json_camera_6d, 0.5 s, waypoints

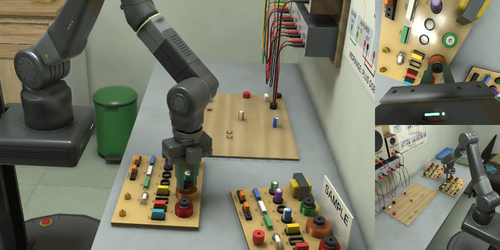R -2 139 1224, -1 89 46, 90 -19 39, 25. Base. Camera 735, 1 -89 -46
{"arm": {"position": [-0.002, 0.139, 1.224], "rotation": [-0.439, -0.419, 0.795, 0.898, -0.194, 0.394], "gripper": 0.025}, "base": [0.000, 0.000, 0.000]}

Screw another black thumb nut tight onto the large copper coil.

{"arm": {"position": [-0.002, 0.138, 1.224], "rotation": [0.646, -0.345, 0.681, 0.763, 0.309, -0.567], "gripper": 0.020}, "base": [-0.001, 0.000, 0.000]}
